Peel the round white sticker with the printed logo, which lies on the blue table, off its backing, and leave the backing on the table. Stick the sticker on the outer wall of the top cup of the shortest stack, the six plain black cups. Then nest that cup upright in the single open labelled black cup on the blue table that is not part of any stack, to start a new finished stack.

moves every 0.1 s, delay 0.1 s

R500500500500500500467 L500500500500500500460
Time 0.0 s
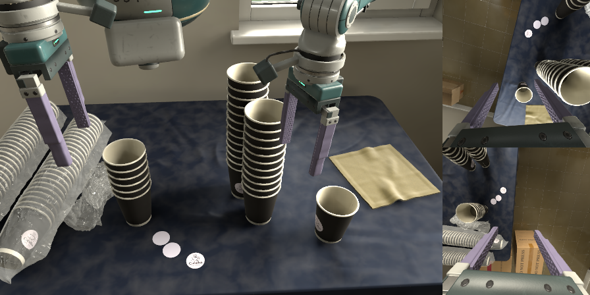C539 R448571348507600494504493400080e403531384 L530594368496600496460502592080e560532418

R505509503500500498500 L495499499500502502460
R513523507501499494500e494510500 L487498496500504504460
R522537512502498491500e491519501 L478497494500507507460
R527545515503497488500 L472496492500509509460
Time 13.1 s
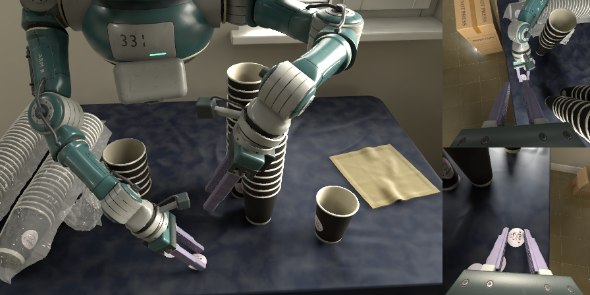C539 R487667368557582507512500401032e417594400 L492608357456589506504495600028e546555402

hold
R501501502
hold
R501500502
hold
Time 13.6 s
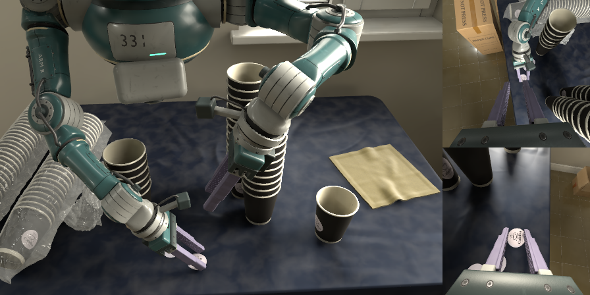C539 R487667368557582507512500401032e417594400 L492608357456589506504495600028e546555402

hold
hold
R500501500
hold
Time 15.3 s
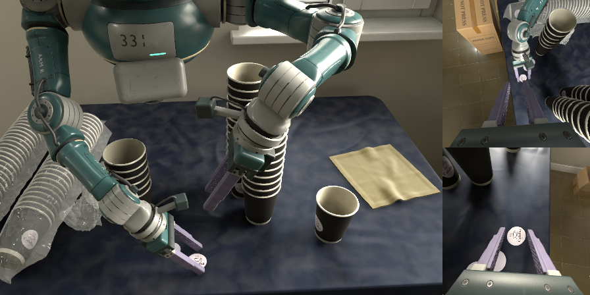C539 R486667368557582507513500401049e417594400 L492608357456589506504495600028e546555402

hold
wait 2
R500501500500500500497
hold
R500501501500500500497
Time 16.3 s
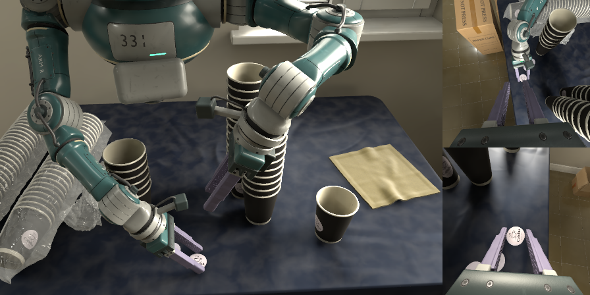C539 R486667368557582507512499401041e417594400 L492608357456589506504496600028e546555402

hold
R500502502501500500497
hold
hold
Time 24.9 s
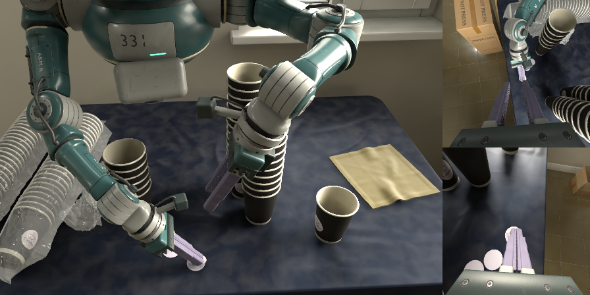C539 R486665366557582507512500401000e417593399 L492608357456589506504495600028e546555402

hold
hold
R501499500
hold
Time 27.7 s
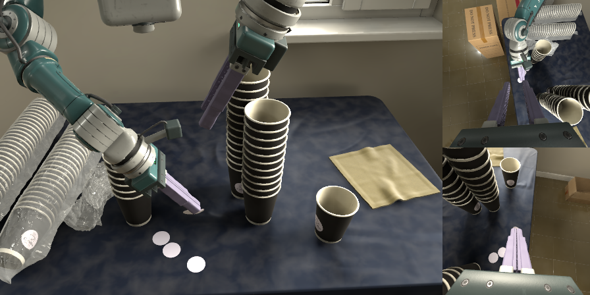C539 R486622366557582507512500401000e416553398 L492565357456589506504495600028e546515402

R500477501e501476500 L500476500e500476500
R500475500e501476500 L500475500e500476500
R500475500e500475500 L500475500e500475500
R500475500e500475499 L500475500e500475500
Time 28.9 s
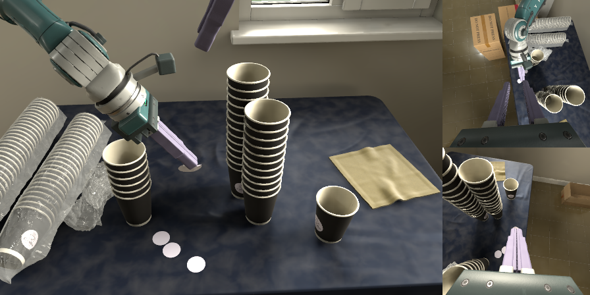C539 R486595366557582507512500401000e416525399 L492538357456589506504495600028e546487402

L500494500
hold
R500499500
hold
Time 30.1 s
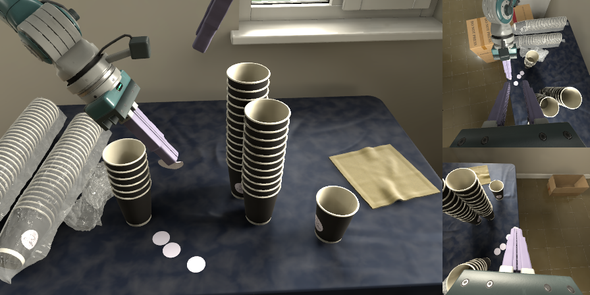C539 R478587358557582493489500401000e406521398 L491544368453588507507496600028e551487407

R475480474499522500500 L495527535500503503500
R476479475499522500500 L495527534500503503500
R477478477500521500500 L493527534501503503500
R479478478500521499500 L490528533501503503500
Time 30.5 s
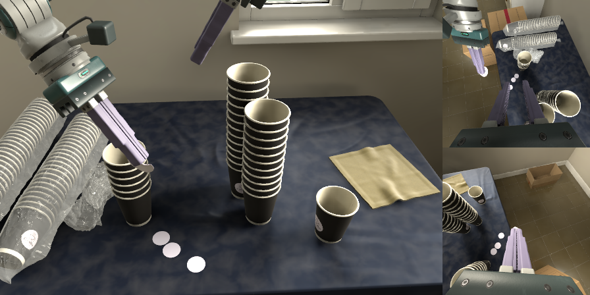C539 R469579348553582476461499408000e396518397 L489555381450586508511497599028e556492414

R482476480500522499500 L487529530500503503500
R485475481499522500500 L484531529500504503500
R489472483499522500500 L481531526500504503500
R492471485500522500500 L478531524500503503500e491516495
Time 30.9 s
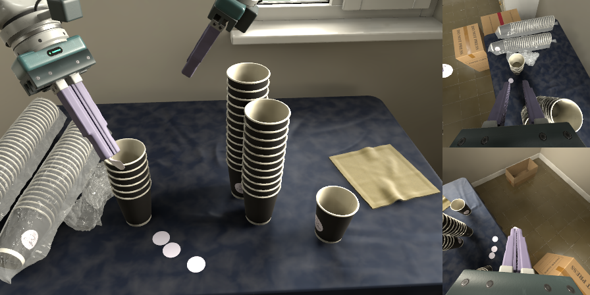C539 R462569340545581462436499423000e392516397 L483567393447584511516497599028e557497417

R495470489500522499500 L476530520500503503500
R498469491500521500500 L474529518500503503500
R501467493499521500500 L472530516500503503500
R504465494499521500500 L471530514500503503500
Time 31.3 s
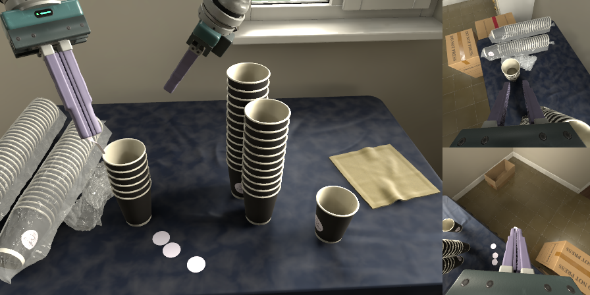C539 R460557336532581451417499444000e393514395 L473579401444582514520497598028e553505415

R506464495499522500500 L470530513500502503500
R506465496500522500500 L469529512499502502500
R506466497500521500500 L469529512499502502500
R505467497500520500500e525476487 L470528511500503503500
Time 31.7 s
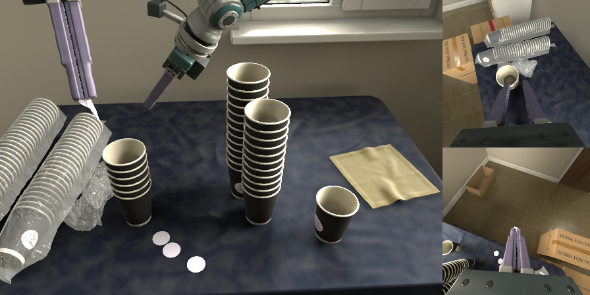C539 R462544334517580443404499470000e402510391 L461590405442580515524498597028e544514412

R505471498500517500500e520472488 L473526510
R504476498500514500500e516472490 L475523509500502502500
R503483499500511500500e513480494 L479520508499502502500
R502486499499508500500e510485496 L483516506
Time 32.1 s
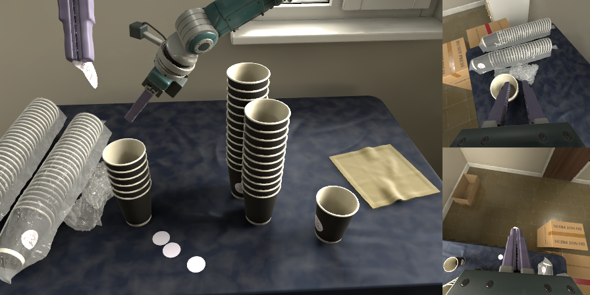C539 R464533333504580441400499492000e410501387 L451600409440578518527499596028e533522411

R501492500499505500500 L491510504
hold
R501500500
hold
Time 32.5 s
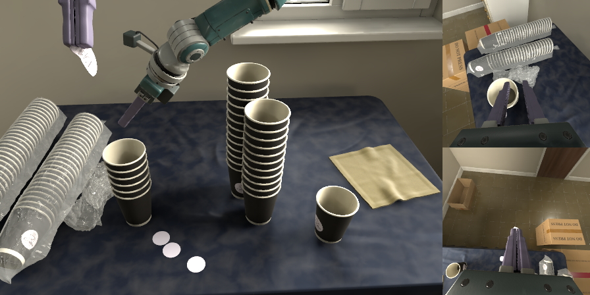C539 R464530333501580440400499498000e413497386 L447604411439578517527500596028e528526412

hold
L500511500
L500522500
L500527501
L500524500
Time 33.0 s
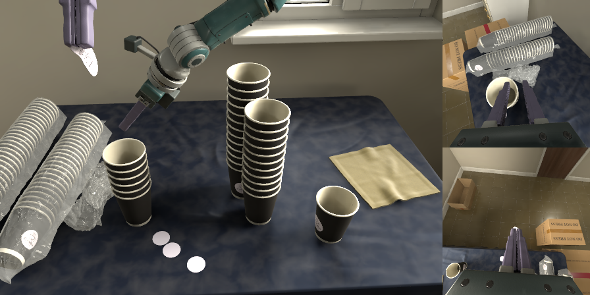C539 R464530333501580440400499498000e413497386 L447607411440578518528500596028e526527413

L501521500
L500518500
L500514500
L500510500
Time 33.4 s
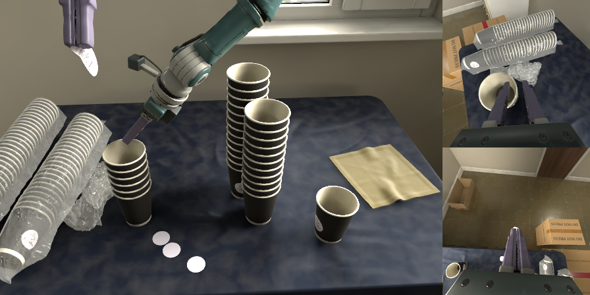C539 R464530333501580440400499498000e413497386 L447615411439578518528500596028e521531417

L501506500
hold
L500501499
hold
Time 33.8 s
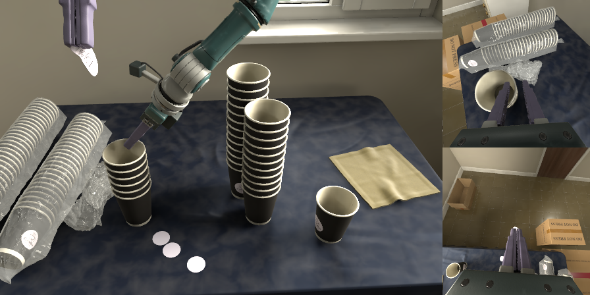C539 R464530333501580440400499498000e413497386 L448618411439578518527500596028e519533418

hold
hold
L500500500500500500472
hold
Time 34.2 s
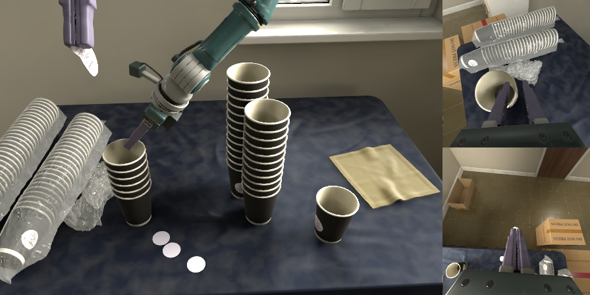C539 R464530333501580440400499498000e413497386 L447619411440578517527500596028e519533418

hold
hold
hold
hold
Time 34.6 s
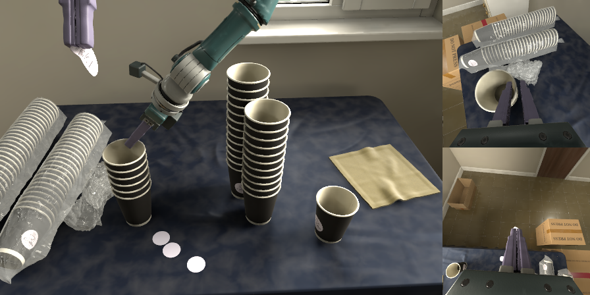C539 R464530333501580440400499498000e413497386 L447619411439578517527500596013e519533418

hold
hold
hold
hold
L500496500
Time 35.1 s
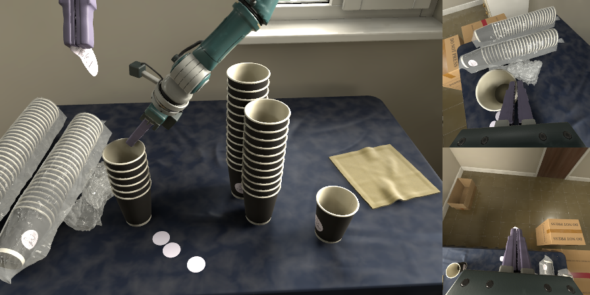C539 R464530333501580440400499498000e413497386 L447619411440578517527500596005e519533418

L500492500
L500487500
L500484500
L500478500
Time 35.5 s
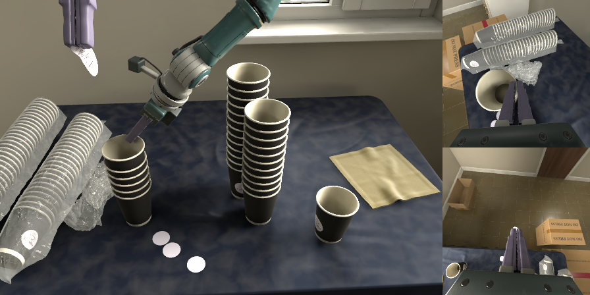C539 R464530333501580440400499498000e413497386 L447615411440578517527500596005e521531417

L500472500
L500463500
L500457501
L500456500e518480488
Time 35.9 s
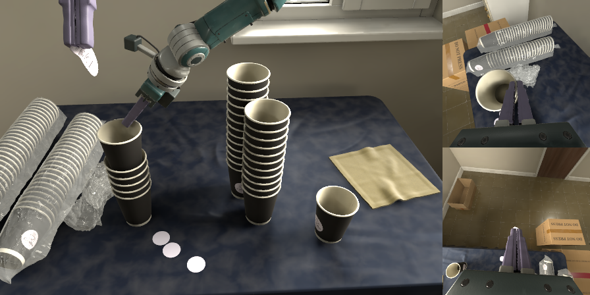C539 R464530333501580440400499498000e413497386 L448604411440578517527500596005e527526412

L499460500e514482490
L499475500
R500500500501500500500
hold
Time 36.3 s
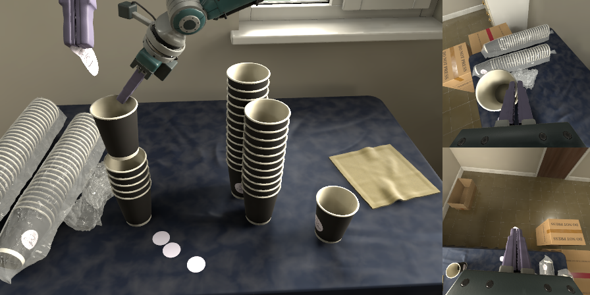C539 R464530333501580440400499498000e413497386 L448591411440578517527500596005e533520409

L500500500
hold
R500500501500501500500 L502498499498500501500
R500500503500502500500 L504495496494501503500
R501500505500504500500e502495499 L507492492489501505500
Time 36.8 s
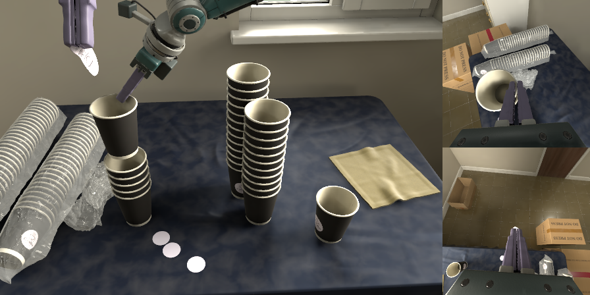C539 R464530333501580440400499498000e413497386 L448590411439578517527501596005e533519409

R501500506500505500500e504492498 L508490489485502506500
R502499507500506500500e504493499 L510489488483502507500
R502499508500506500500e505493499 L510489487481502508500
R502499510500506500500e506493499 L511489486481502508500
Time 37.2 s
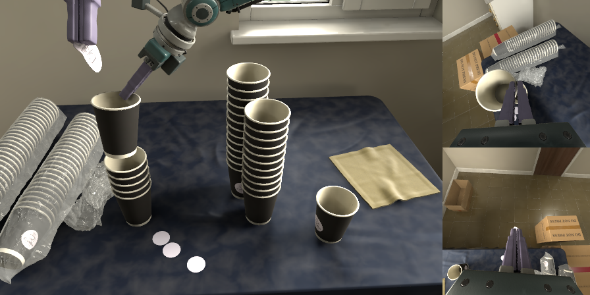C539 R465530335498580440400499503000e414495386 L450587407435576507529516594005e540519413

R501499510500507500500e507493499 L510489485481502508500
R502499510501507500500 L510489483481502508500
R502499509501507500500 L510489483481502508500
R502499509501507500500e508496501 L510490483482502507500
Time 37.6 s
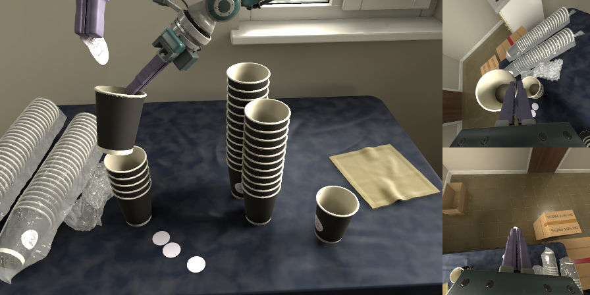C539 R465530339492580441401500513000e417492385 L455583401427567488528546584005e547518420

R501499510500507500500e507493500 L510491482482502507500e510501519
R502499510500507500500e509491500 L509491481481502508500
R502499510500507500500e507494501 L509491480481502508500
R502499509501507500500e509494501 L509490480481501508500
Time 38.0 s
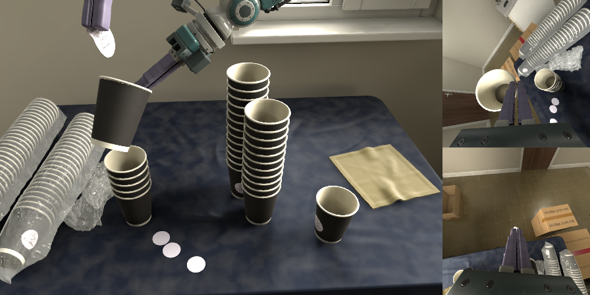C539 R466529343487580442402500522000e420490385 L459579394420555476525567570005e551518426

R501499509501507500500e508494501 L508490480481501508500
R501500508500506500500e507495501 L508491479481502508500e500501499
R501499507500505500500e506494501 L508490477481502508500e497498491
R501500506500505500500e506494501 L508489476482502507500e495498488
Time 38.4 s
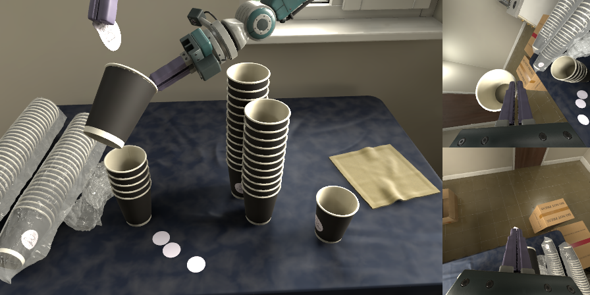C539 R467529346482581444405500531000e423488386 L462575387414538466518585549005e552518429

R501499506500505500500e505494501 L507489477482501507500e493501489
R502499506501504500500e505494501 L507489475481501508500
R501499505501503500500e504495501 L507489475481501508500e487506488
R501499505500503500500e504495501 L506489475482502508500e483505486
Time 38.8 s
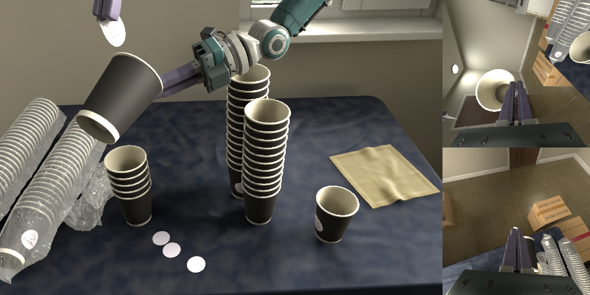C539 R467529349478581445407500537000e425486386 L465571377411521460510596526005e550518424

R501499504500503500500e503494501 L505487475482502507500e480504485
R501501504500503500500e503495501 L504491478484502506500e487505492
R501500503500503500500e503494501 L504491481487501505500e483507490
R501500504e502494501 L503493485490501505500e482505490
